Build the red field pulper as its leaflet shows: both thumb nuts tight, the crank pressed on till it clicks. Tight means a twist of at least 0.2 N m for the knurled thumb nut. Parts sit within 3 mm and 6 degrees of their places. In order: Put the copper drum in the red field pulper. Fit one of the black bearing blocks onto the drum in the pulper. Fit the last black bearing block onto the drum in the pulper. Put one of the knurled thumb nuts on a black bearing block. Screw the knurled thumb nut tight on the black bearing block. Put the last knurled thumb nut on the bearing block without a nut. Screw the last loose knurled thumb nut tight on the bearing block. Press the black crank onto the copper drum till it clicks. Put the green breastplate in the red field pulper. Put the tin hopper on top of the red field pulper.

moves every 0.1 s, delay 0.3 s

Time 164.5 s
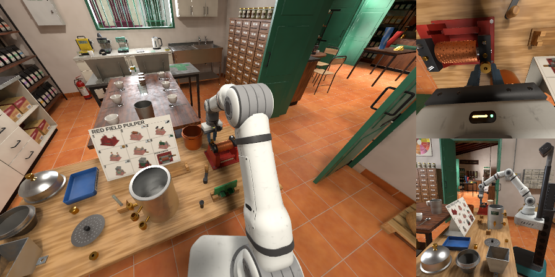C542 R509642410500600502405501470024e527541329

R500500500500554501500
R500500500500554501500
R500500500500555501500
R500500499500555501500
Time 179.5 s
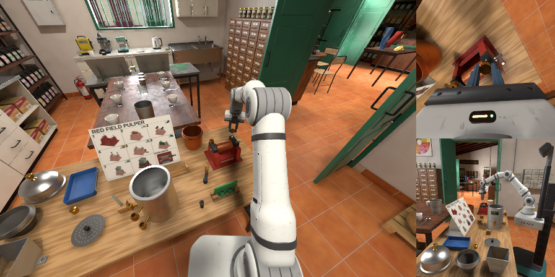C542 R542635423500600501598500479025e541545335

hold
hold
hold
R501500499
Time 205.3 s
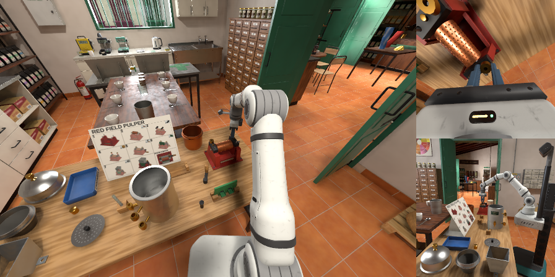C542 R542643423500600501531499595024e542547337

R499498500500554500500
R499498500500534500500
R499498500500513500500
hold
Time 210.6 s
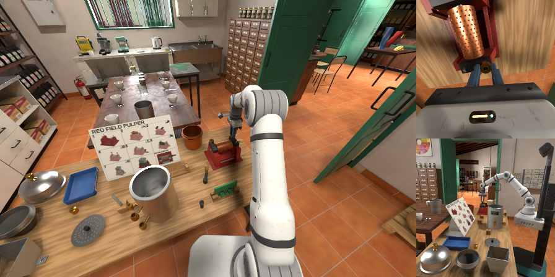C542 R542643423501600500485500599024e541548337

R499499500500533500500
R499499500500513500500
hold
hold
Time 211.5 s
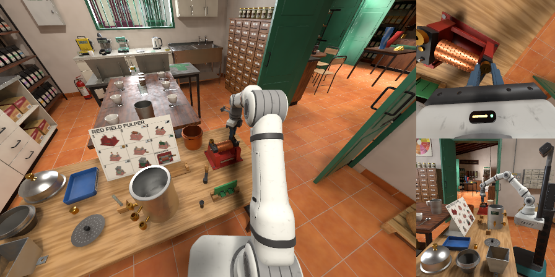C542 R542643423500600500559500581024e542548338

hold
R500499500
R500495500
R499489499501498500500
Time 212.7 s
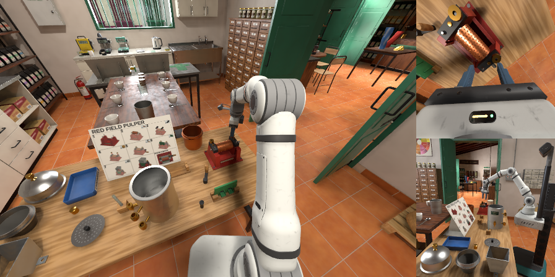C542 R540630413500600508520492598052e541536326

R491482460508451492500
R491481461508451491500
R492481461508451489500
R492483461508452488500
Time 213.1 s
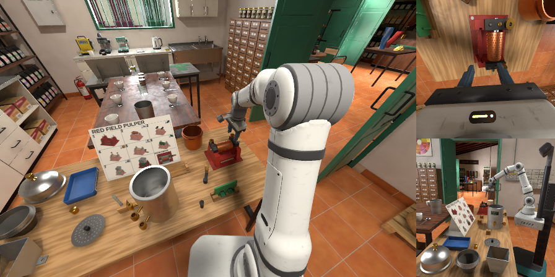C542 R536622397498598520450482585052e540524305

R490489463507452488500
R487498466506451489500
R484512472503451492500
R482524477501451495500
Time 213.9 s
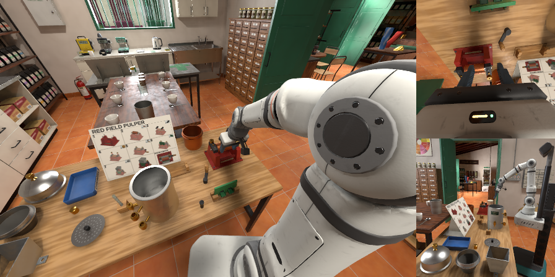C542 R525621369485595529409498458052e541516273

R479541488504460505500
R479540489505465506500
R482536493504475505500
R486530496503485503500
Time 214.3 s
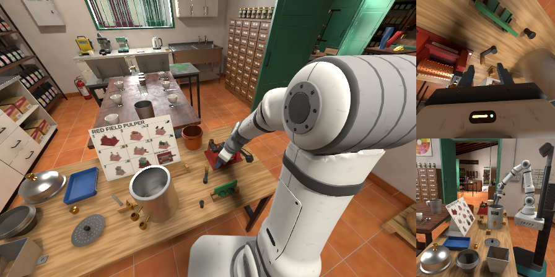C542 R516639363467593514453497412052e540518287

R490522498502493501500
R494514499501497500500
R496507500
hold
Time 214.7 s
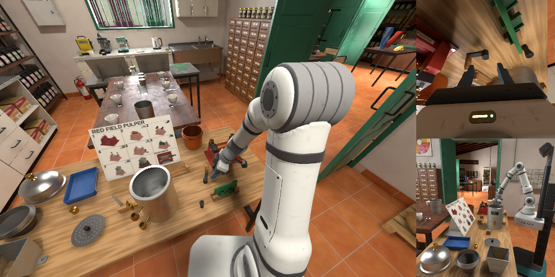C542 R509653360459591507483500401052e538523303

hold
hold
hold
hold
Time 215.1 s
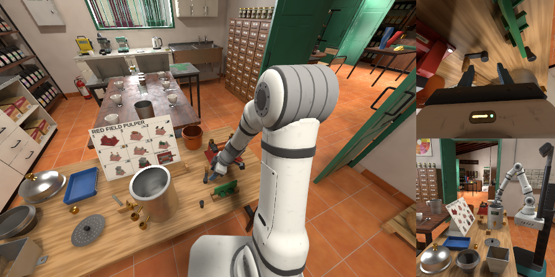C542 R508656360459591507485500401052e537525306

R498503501
R496508502
R492516503500499501500
R489522503
R487526504500499500500
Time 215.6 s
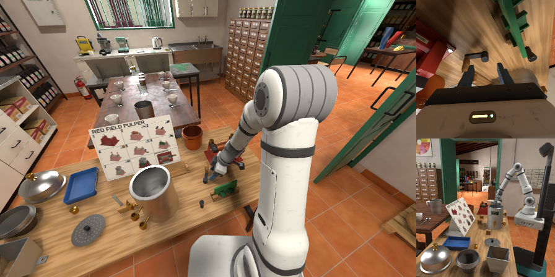C542 R507657361459591507484500401052e537525307

R486527504500499500500
R488524503
R491519501
R495511500
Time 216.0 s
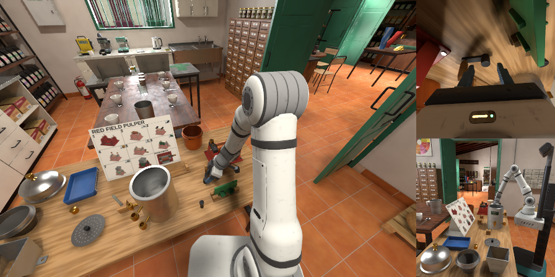C542 R502667362458591506486500401052e534530316

R497506500
hold
hold
hold
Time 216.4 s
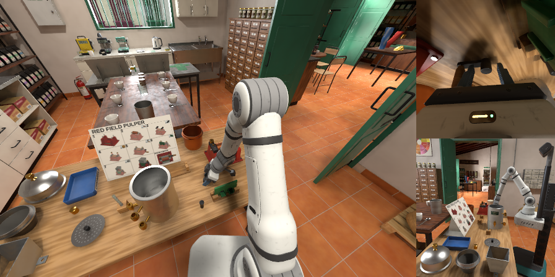C542 R499674363458590506486500401052e530535323

R500500500
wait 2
R500500500500500500460
R500500500500500500460
R500500500500500500460
R500500500500500500460
R500500500500500500466
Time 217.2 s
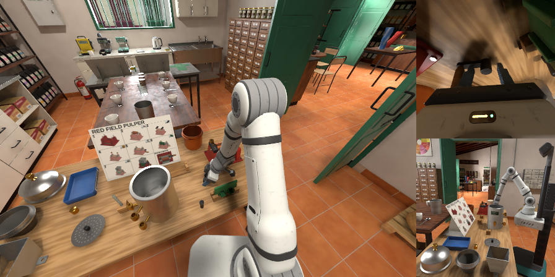C542 R499674363458590506486500401052e530536324

hold
hold
hold
R500497500
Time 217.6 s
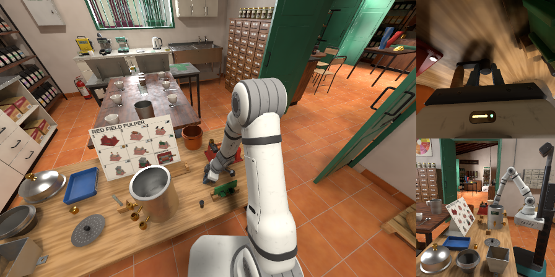C542 R499674363458590506486500401026e530536324

R500491500
R500483500
R500475500
R500474500
R500479500
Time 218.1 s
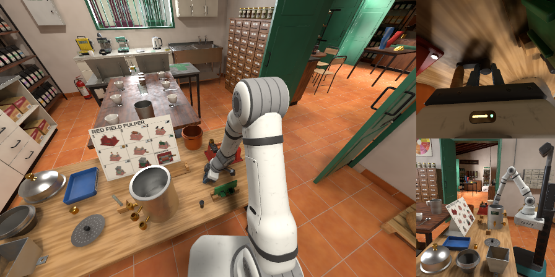C542 R499672363458590506486500401026e530535322

R500487500
hold
R500498500
hold
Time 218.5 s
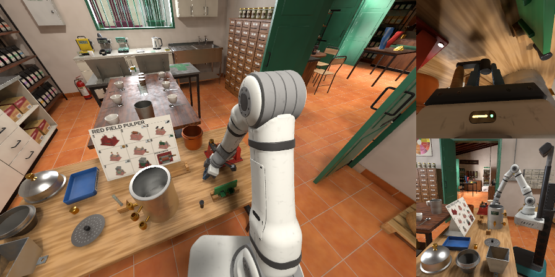C542 R499663363458590506486500401026e532529314

hold
R503493500
R507485499
R512473498
R517463498
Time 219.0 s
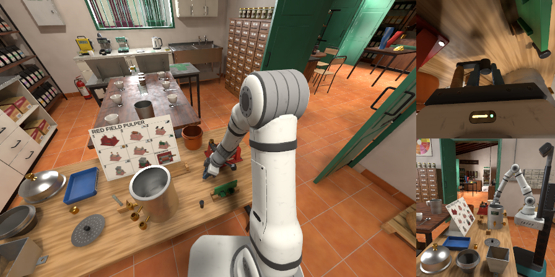C542 R499662363458590506486500401026e532529313

R523454498
R529449500502500498500
R536451505505501494500
R541457510507503489500
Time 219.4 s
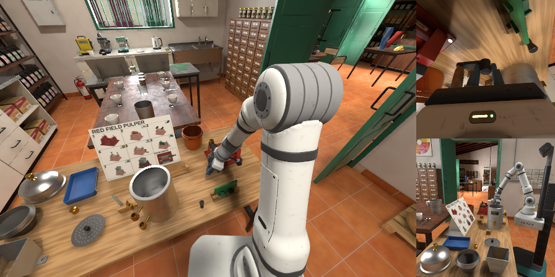C542 R505649362458590506486500401026e536524304

R548465516510504484500
R554470521513505481500
R554476525513507484500
R549484528512509491500
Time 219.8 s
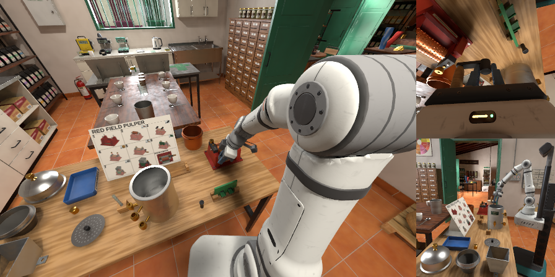C542 R521630365468594514484509402026e541517285

R541497533507514504500
R532509536503518517500
R524520539497522530500
R519526541491523539500
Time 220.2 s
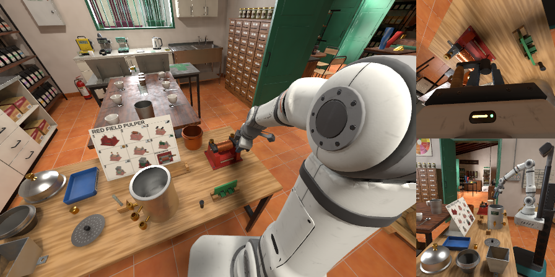C542 R542621375487594532476529407026e543516277

R517528542486522543500
R516528542482520544500
R516527541478518543500
R517527541475515542500
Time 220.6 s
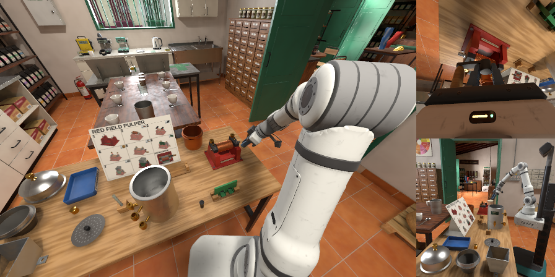C542 R552630391456583533440500420026e552522298

R518527540471511541500
R518526539469508539500
R517524536468504536500
R515522533469501532500
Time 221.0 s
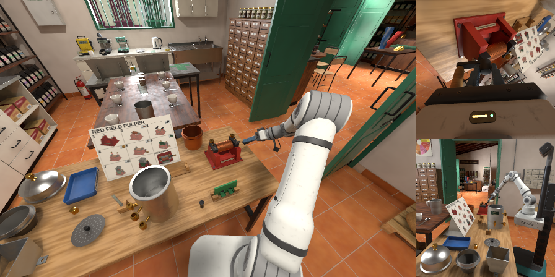C542 R559641409419553524443438446026e573545328

R508518525474498526500
R500514516480497520500
R490508506487497513500
R485504499493499507500
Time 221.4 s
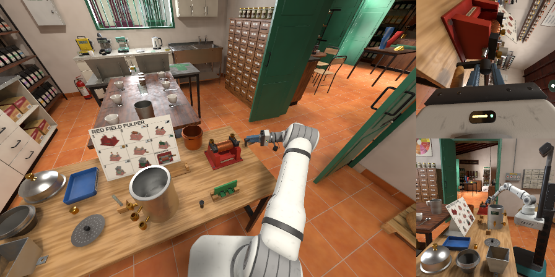C542 R566651423402516511482403486026e586584348

R485500496
R489499496
R494500498
hold
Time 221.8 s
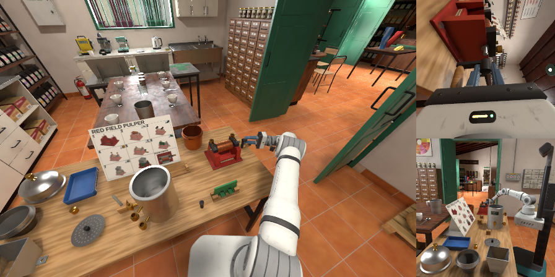C542 R563655425400501507499400503026e586602353

hold
hold
hold
R499499499
R498499498
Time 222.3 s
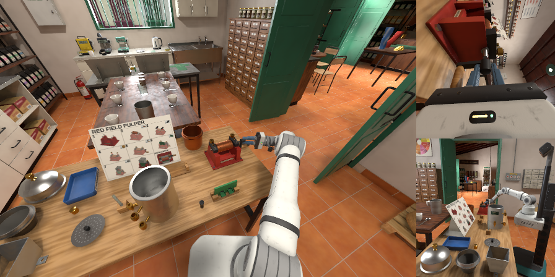C542 R560655425400501507499400502026e585600353

R496499497500499500500
R494498497
R493498497
R492499496500500499500
R493499496
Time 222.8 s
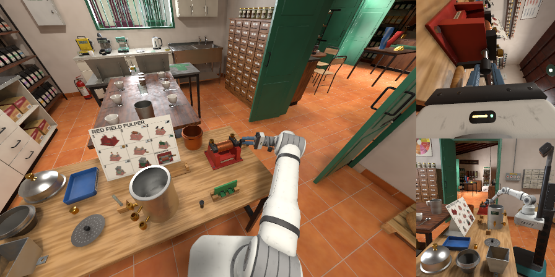C542 R559654424400501506499400502026e585599353

R493499497
R491499497
R491499496
hold
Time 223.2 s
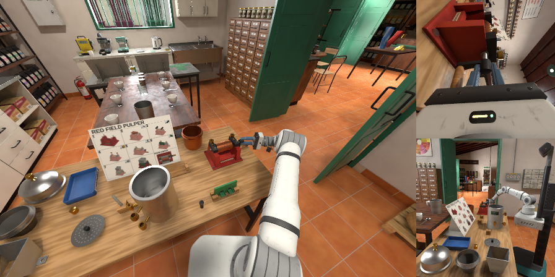C542 R557654423400502507498400502026e583596352

hold
R493499498
R496499499
R496499500
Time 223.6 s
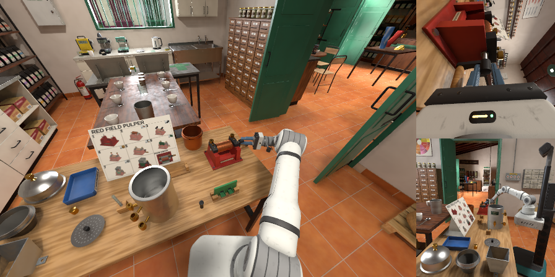C542 R557654423400503507498400502026e583595352

hold
R497498499
R497498498
hold
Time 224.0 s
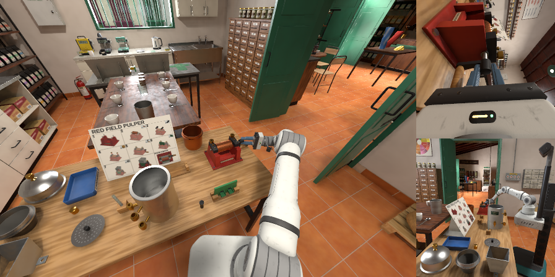C542 R557654423400502506498400502026e583596353

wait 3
R497499498
hold
hold
R497500498
hold
hold
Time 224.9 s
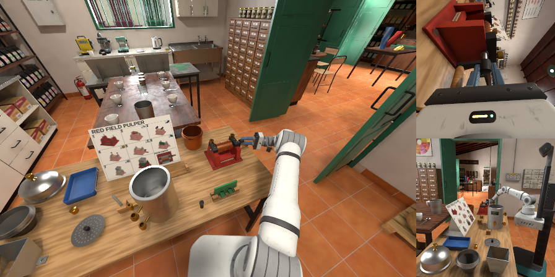C542 R557654423400502507498400502026e584596353

hold
R497500499
hold
R496500500
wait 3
R496499500
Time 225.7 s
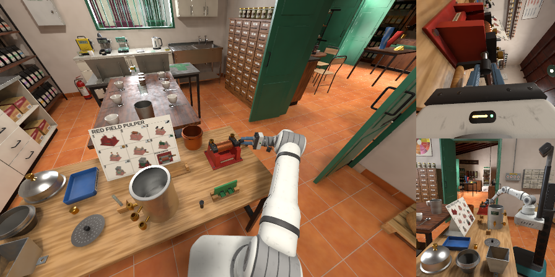C542 R557654423400502506498400502026e583596353

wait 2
R497498499
hold
R497498498
hold
R497498498
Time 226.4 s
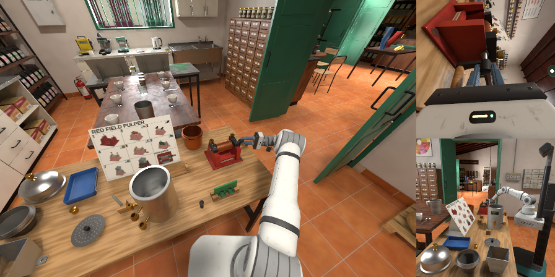C542 R557654423400503506498400502026e583596353

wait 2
R497498498
R497498497
R497499497
R497500497
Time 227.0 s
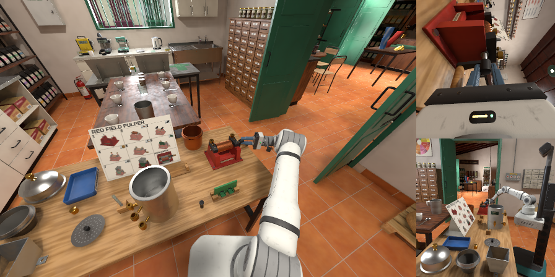C542 R557654423400503506497400502026e583596353

R497501498
hold
hold
R500500500
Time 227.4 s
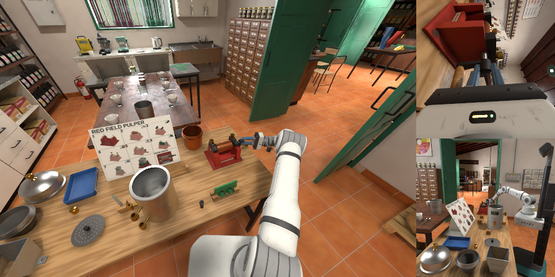C542 R557654423400502506498400502026e584595352

hold
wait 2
R499499499
R497499499
R496499498
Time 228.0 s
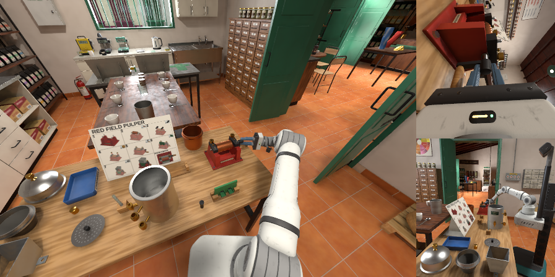C542 R557654422400502506498400503026e583596353

hold
R498499499
hold
hold
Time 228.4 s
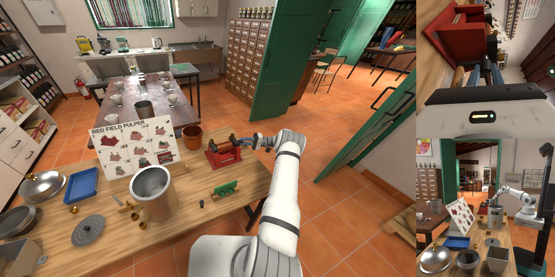C542 R556654422400502506498400502026e583595353

hold
R500499499
R499499499
R497500499
R496500498
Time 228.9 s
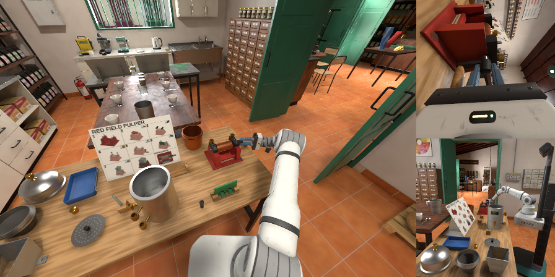C542 R555654422400502506498400503026e583595353

R495499497
R495499497
R494499498
R494500498
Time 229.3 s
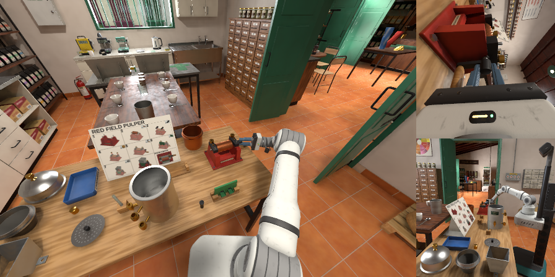C542 R554654421400502506498400503026e582594353

R495499498
R494499497
R494499497
R493499496
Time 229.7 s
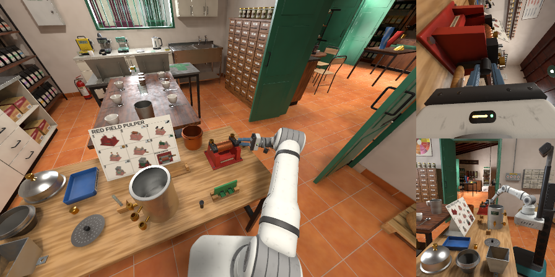C542 R552654421400502507498400503026e581592353

hold
hold
hold
R493499498
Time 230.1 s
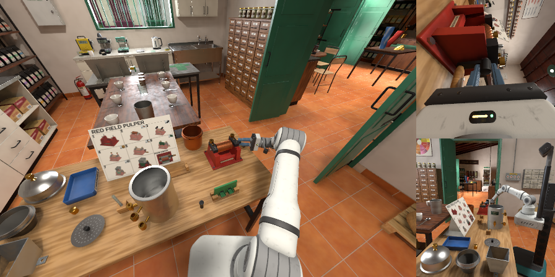C542 R552654420400502507498400503026e581591352

R494499498
R497499499
R499499499
R502499500
R504499501
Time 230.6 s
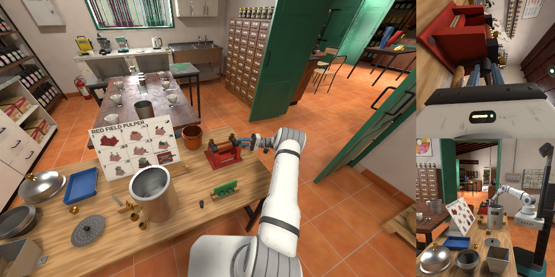C542 R552654420400502507498400503026e581592352

R505499501
R503499501
hold
R504499501
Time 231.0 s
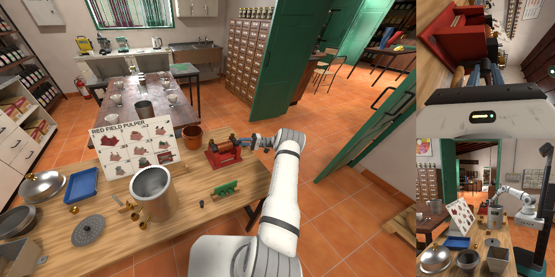C542 R553654421400502506498400503026e582593353

hold
hold
R504499501500500500515
R504499501500500500511
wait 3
